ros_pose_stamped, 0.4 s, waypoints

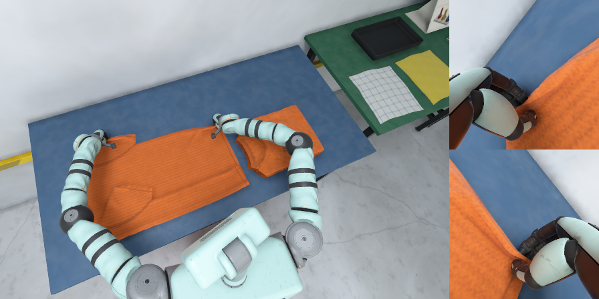R 688 -130 811, 0 0 -100, 99 13 0, 5, tips 14 36 100, 17 51 103, 4 56 103. L 733 385 811, 1 0 -100, -100 -4 -1, 6, tips 14 -36 99, 17 -51 102, 4 -58 103. Base. Camera 148 52 1821, 37 -17 -91, -28 -96 6
right_pose: {position: {x: 0.6882, y: -0.1303, z: 0.8108}, orientation: {x: 0.658, y: 0.753, z: 0.001, w: 0.002}}
right_gripper: {position: 0.0053}
right_thumb: {thumb_x: 0.0144, thumb_y: 0.0355, thumb_z: 0.0999}
right_index: {index_x: 0.0169, index_y: 0.0509, index_z: 0.1030}
right_middle: {middle_x: 0.0037, middle_y: 0.0560, middle_z: 0.1032}
left_pose: {position: {x: 0.7325, y: 0.3847, z: 0.8108}, orientation: {x: -0.722, y: 0.692, z: -0.003, w: 0.001}}
left_gripper: {position: 0.0064}
left_thumb: {thumb_x: 0.0142, thumb_y: -0.0357, thumb_z: 0.0995}
left_index: {index_x: 0.0172, index_y: -0.0514, index_z: 0.1024}
left_middle: {middle_x: 0.0037, middle_y: -0.0579, middle_z: 0.1028}
base: {forward: 0.0000, left: 0.0000, turn_left: 0.000}

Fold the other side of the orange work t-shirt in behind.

right_pose: {position: {x: 0.6833, y: -0.1312, z: 0.8070}, orientation: {x: 0.658, y: 0.753, z: 0.000, w: 0.001}}
right_gripper: {position: 0.0213}
right_thumb: {thumb_x: 0.0127, thumb_y: 0.0220, thumb_z: 0.1038}
right_index: {index_x: 0.0178, index_y: 0.0570, index_z: 0.1048}
right_middle: {middle_x: 0.0037, middle_y: 0.0576, middle_z: 0.1045}
left_pose: {position: {x: 0.7274, y: 0.3850, z: 0.8079}, orientation: {x: -0.722, y: 0.692, z: -0.002, w: -0.001}}
left_gripper: {position: 0.0307}
left_thumb: {thumb_x: 0.0128, thumb_y: -0.0173, thumb_z: 0.1049}
left_index: {index_x: 0.0182, index_y: -0.0612, index_z: 0.1056}
left_middle: {middle_x: 0.0037, middle_y: -0.0602, middle_z: 0.1056}
base: {forward: 0.0002, left: -0.0001, turn_left: 0.000}
